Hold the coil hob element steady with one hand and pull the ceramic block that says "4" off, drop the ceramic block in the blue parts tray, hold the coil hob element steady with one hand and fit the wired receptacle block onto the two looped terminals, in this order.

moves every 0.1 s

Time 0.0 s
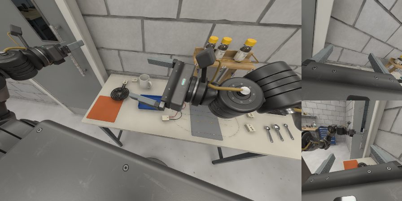C554 R494548306409507542538470587110e617557295 L414554372541507591590478462110e362598280

hold
B501500505
B503500518
L499500500 B506500535
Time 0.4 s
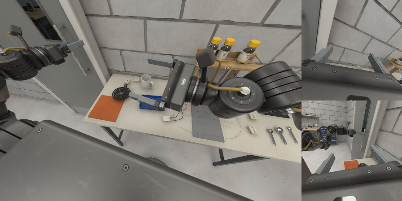C554 R494548306409507542538470587110e618557294 L414554372541507591590479462110e362598282

B508500551
R497500501 L497501500 B509501560
B510501566
B511501566
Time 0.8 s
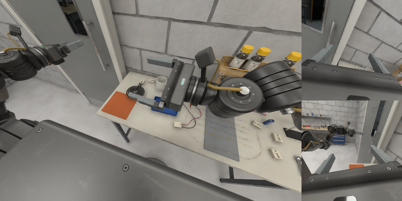C554 R494548306409507542538470587110e617557295 L413555372541507591590478462110e362598280

B510501560
B508500551
B506500536
R501500499 L501499499 B503500519
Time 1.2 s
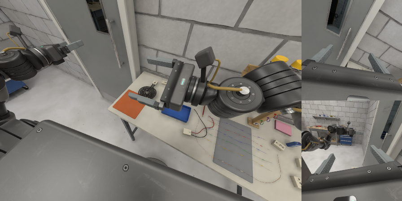C554 R494548306409507542538470587110e618557294 L414555372541507591590478462110e363598281

R502500499 L502499500
L503499500
hold
hold
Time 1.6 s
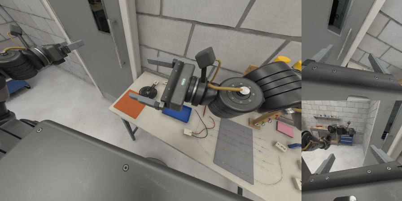C554 R494548306409507542538470587110e617557295 L414554372541507591590478462110e362598280

R500500500
hold
hold
hold
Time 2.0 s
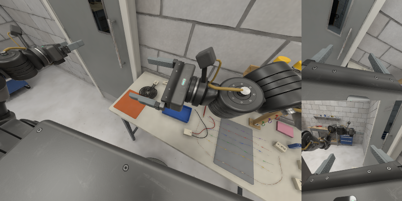C554 R494548306409507542538470587110e617557295 L414554372541507591590478462110e362598280

Le502502503
Le506506508
Le509508511
R500501500500500500460 L501501500500500500460e509507512
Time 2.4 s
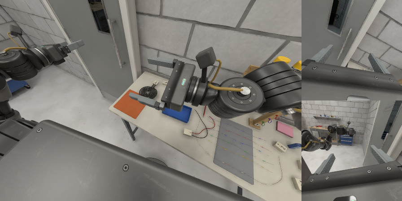C554 R494548306409507542538470587110e617557295 L414554372541507591590478462110e364600283

R500505503499501499460 L506504502498500501460e501499506
R500510507497501498460 L512510505496501503460e495491503
R499519513495503496460 L523519510493502505466
R499529520493504494460 L533528514491503507500
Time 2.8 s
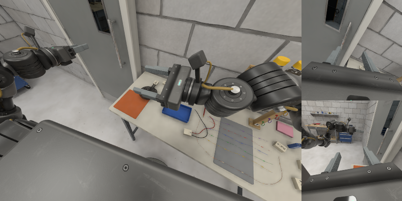C554 R494554310411513544540473588065e617558296 L421560376542516589590480462059e364597286

R499535525492505493460 L539532517489503509500
R499539527491506493460 L541534517488503509500
R500534523491505493460 L535529514489503508500
R500527518493504494471 L528524510491503506500
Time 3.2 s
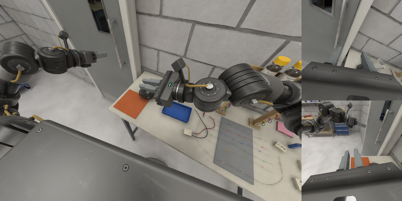C554 R493569320417528548543480588007e614561297 L436574382542535584591485461060e360580295

R499522515494503495500 L523520508493502505500
R499524515494504495500 L522521509493502505500
R500526518494504495500 L525522511492502506500
R500528519493504495500e492499504 L528524512491502506500
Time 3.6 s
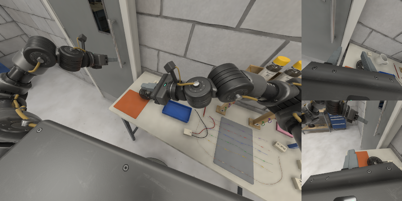C554 R493578326421536549546483587000e611563299 L445582386541546579591488460060e365574308

R500531521492505494500e489499506 L532526514490503507500e537508544
R499535524491505493500e485501507 L537531515489503508500e539499544
R499539526490506492500 L540533515488503509500e543491544
R500540527490506492500 L541534515487503510500e545488542
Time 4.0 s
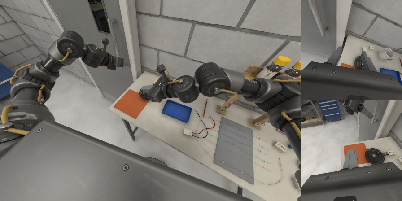C554 R492592336429550549551490585000e605563302 L460594392538562569590491458060e381575326

R500541526490506491500 L541534516487503510500e545485538
R500542527490506491500 L541535516487503510500e545483534
R499540526490506492500 L540535515487503509500e547482530
R500540525490506492500 L540534514487503509500e552480528
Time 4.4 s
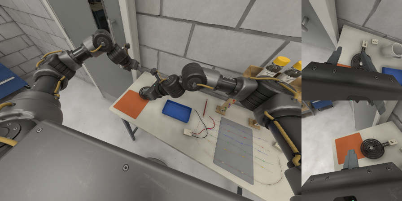C554 R492613349441567545558496581000e595565305 L479612400530580551589496455060e401568341

R499539525490506492500 L541534515487504509500e555479525
R499537525492506493500 L540534515488504509500e560478521
R498534524494504494500 L539533514489503509500e565486516
R497531522495503496500 L537532512490502508500
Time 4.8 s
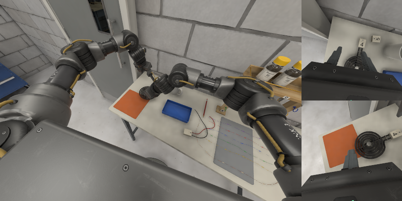C554 R491628360451578540564500577000e583568308 L496625407520591535587500451060e427560351

R496527521497502498500 L534532509493502505500
R495525520 L530531506496501502500
R494522519 L526530503
R494519517 L523528501
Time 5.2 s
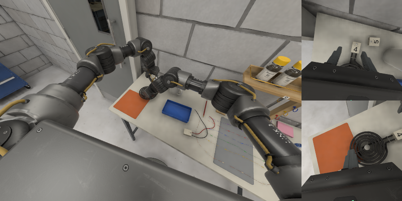C554 R489638368453579539564501576000e574572308 L508638410517594530586500450060e448563351

R495515514 L519524500500500500500
R497510510 L514517500
R500506505 L509510500
hold
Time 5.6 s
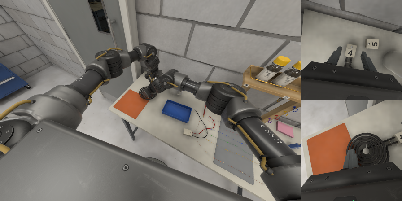C554 R488643372453579539565501576000e569575308 L513644410517594529586500450060e456567350

R499500500 L501501499
hold
hold
R501501500
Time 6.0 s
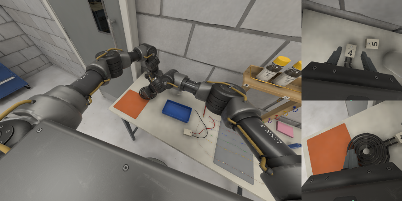C554 R488643372453579540565500576000e569575308 L513644410517594530586500450060e456567350

R501504501 L500500500
R502506501
R501507501501499499500
R501507501
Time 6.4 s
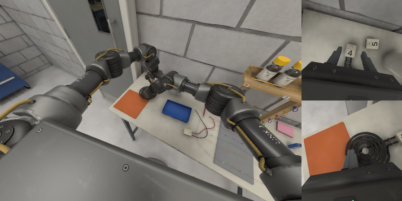C554 R488645373453579540564499577000e569576308 L513644410517594530586500450060e456567350

R500507500
R501506500
R501506499
R500507499
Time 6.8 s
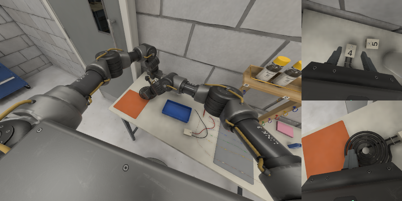C554 R488647373453578540564499577000e568577307 L513644410517594530586500450060e456567350

R500509499499500500500
R500511498
R501511498
hold
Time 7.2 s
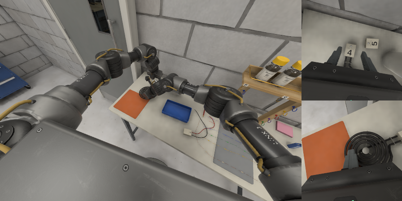C553 R488647373452578541564499577000e568578308 L513644410517594530586500450060e456568351

hold
hold
R501512498 L500505502
R501514498 L500509503
R501516498 L499515503
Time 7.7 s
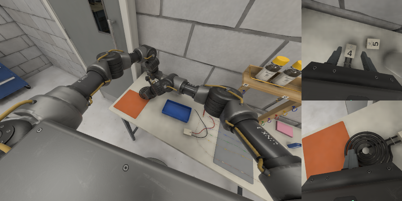C553 R488647374452577541564499577000e568578308 L513646411517594530586500450060e457568351

R501518498 L499519503
L498518504500499500500
R501519498 L499513504
L499508503
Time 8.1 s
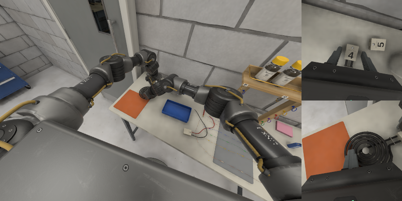C553 R488647374451577542564499577000e569579308 L512652411517594530587500450060e458572350

R501520498 L500504503
hold
L500502503499500500460
L500502502499500500460
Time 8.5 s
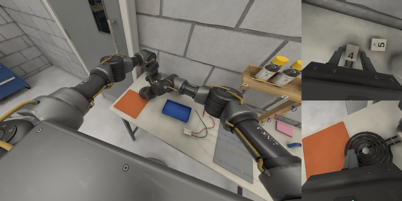C553 R488647374451577542564499577000e569579308 L512652412517594530587500450047e459572350

L500502502500500500460
L499502503500500500460
hold
hold
hold
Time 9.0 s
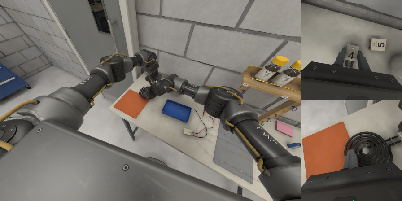C553 R488647374451577542564499577000e569579308 L512652412517594530587500450035e459572350

L501502504
L502502506
L503502509
L505502512
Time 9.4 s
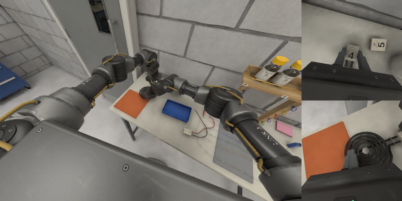C553 R488647375452577542564499577000e569579309 L513652412516594529587500450035e462572350

R500520498 L507502515
L508502517
L508503516
L506502513
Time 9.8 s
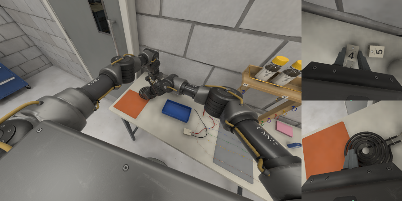C553 R488647374451577542564499577000e568579308 L515652416517594530587500450035e471571347

L503501508
hold
hold
hold
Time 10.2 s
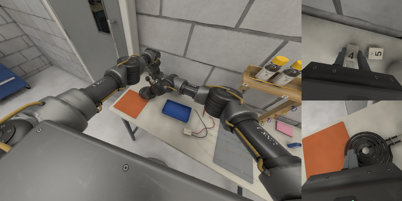C553 R488647374451577542564499577000e569579308 L516652417517594530587500450035e478571344

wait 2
R501515498
R501508498
R502496498 L500500502
R505484496 L500495500
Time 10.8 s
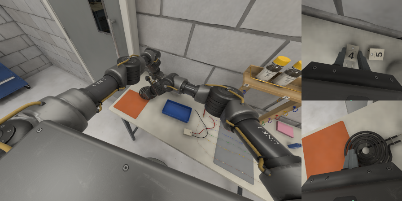C554 R489647372453578540564500577000e569577307 L516652417517594530587500450035e478570343

R512475491 L500486499
R522475485 L501478496500501500500
R533482478 L503475487500504500500
R541488473499499500500 L505477478500508499500
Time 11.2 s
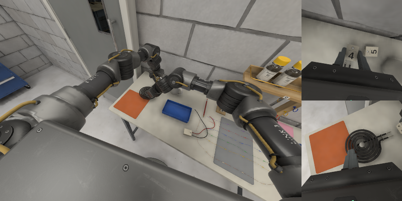C554 R497637367453579540564499577000e582572307 L517644415517594530586501448035e467566348

R544491470 L506483466499512499500
R545491469 L508489455499516500500
R546492468500499499500 L510492448499519500500
R546493467 L512494446499519500500
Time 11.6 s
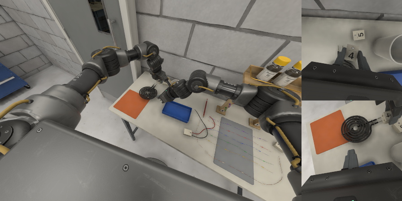C554 R516633354453579539563499577000e604571300 L520638398524594526573500431035e451566351

R545494466499499500500 L514496446499519500500
R544496466 L516497447499519500500
R544497467499499500500 L520499450499519500500e502499500
R544497466 L523501451499519500500e510496500
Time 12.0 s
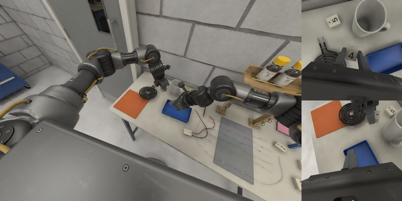C554 R532631342453579538563500578000e624569289 L525637379529594519554501416035e447566351

R544497465499499500500 L526502450499520500500e515498499
R544497465 L526502451499519500500e519502498
R544496466499499500500 L526505453499519500500e521504497
R543496466 L523508457500518500500
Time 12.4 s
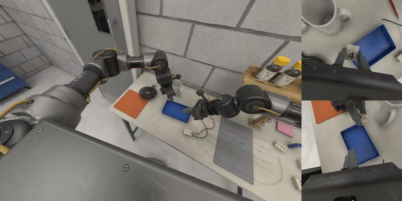C554 R553630326452580537562500578000e641567271 L537638356533594509526500403035e454566350

R543497466499499499500 L520512462500517500500
R543497466 L516516468499514500500
R543497466499499500500 L511516477499511500500
R543497467499499500500 L507512487500507500500
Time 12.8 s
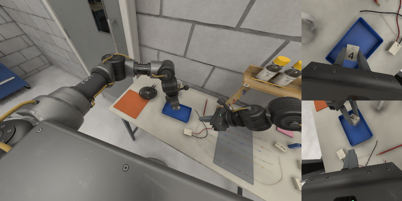C554 R570628313453580536561500579000e653564249 L544643343534594502506499400035e461571348

R541497468e517488445 L503505494
R537497470500499500500e512487449 L500502498
R527497478500499500500 L499500500
R518498486
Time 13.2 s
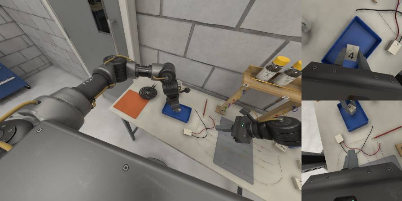C554 R587627299452580536560501580000e659560228 L545645341534594500502500400035e462572348

R509500494
hold
hold
hold
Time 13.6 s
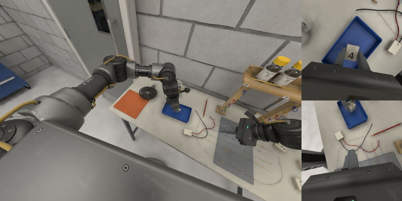C554 R590627298452580535560501580000e659559224 L545645341534594500502500400035e462572348

L500506499
L500512499
L500515499500501499500
L501513499501501499521
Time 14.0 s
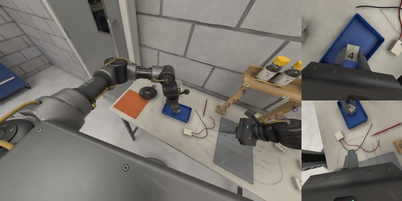C554 R590627298452580535560501580000e659559225 L545649341534594500502500400035e462574347

L500509499
hold
hold
L500499500500500500504
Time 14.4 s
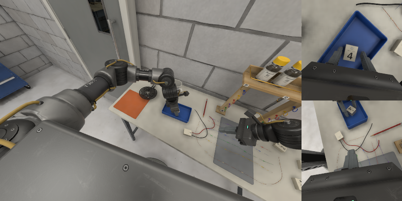C554 R590627298452580535560501580000e659559225 L546652340534594501501501400056e462576347

L500493500
L500485499
L502477493500502500500
L505473484500504500500
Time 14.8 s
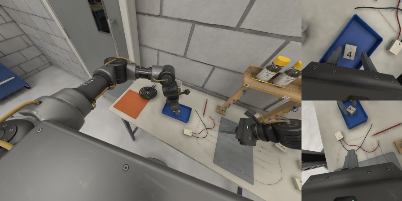C554 R590627298452581535560501580000e660559225 L546648340534594501501500400060e463572348

L510477470500507500500
L512487459499510500500
L515493451499513500500
L516495449500513500500e530488492
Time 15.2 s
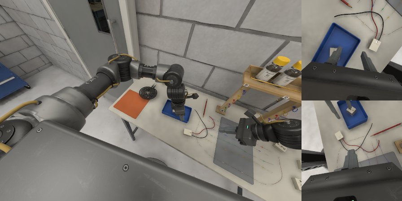C554 R590627298452580535560501580000e660560225 L550639326534594496489500401060e470569346

L515498450500513500500e531486491
L513501454500512500500e529495489
L510508466500509500500e522507489
L506513478500505500500
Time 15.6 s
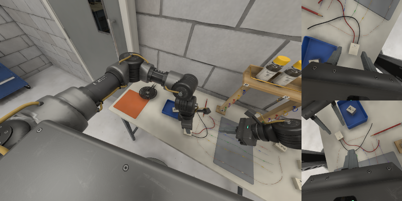C554 R590626298452580535560501580000e659559225 L557640305533594490470501405060e482567342

L503514490499502500500
L500512498
L499507500
hold
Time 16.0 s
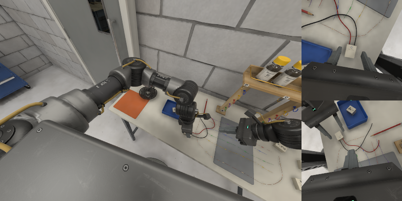C554 R590626298452581535560501580000e660559225 L558645302533594489468500405060e484571341

hold
L500504500
L500509500
L500514501
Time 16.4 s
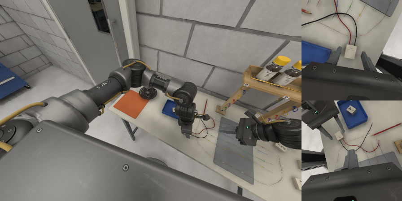C554 R590626298452580535560501580000e660559225 L558647302533594489468500405060e483572341

L500518501
L500517501
L500511501501500500500
L500505500
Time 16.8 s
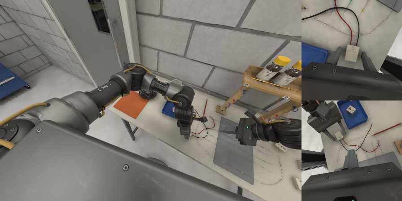C554 R590626298452581535560501580000e660559225 L558653303533594490468501405060e483576339

hold
hold
L500501500500500500460
L500501500500500500460
L500501500500500500460
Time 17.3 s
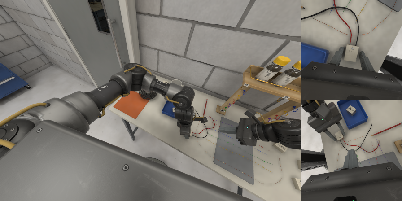C554 R590626298452580535560501580000e660559225 L558653303532594489468500405042e483576340

L500500501500500500460
L500501500500500500490
L500501500500500500490
L500495500500500500490
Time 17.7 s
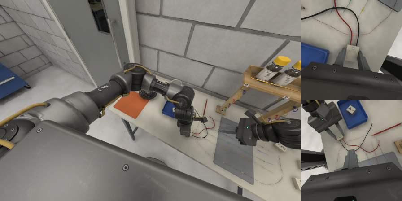C554 R590626298452580535560501580000e660559225 L558653303532594489468500405035e483576339

L500486500
L500478500
L500476500
L500482500
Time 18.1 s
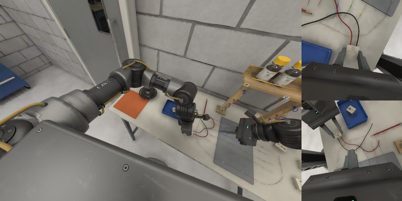C554 R590626298452580535560501580000e659559225 L558646303532594489468500405035e483571341

L500491500
hold
hold
L500492502
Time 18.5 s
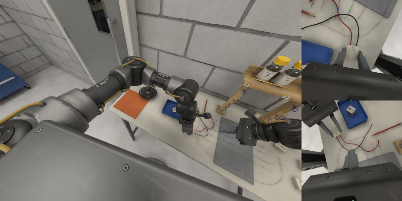C554 R590626298452580535560501580000e659559225 L558643303532594489468500405035e484569341

L501482504
L503467508
L505456511
Re500500500 L504448514500498500500e499450504
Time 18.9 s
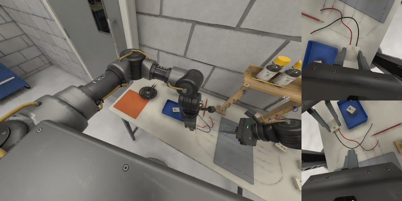C554 R590626298452580535560501580000e659559225 L559631306533594489468500405035e484560342

L502447517500496500500e496448503
L498449522500493500500e490448502
L494451527500490500500e484451502
L490454531500487500500e480456501
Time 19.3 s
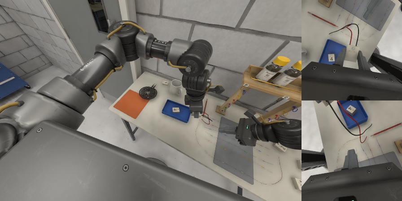C554 R590627298452581535560501580000e659560225 L558609315533594493478501403035e480538344

L486456534500485500500e476456500
L479468535500485500500e471467502
L473478537500485500500
L466487541500484500500
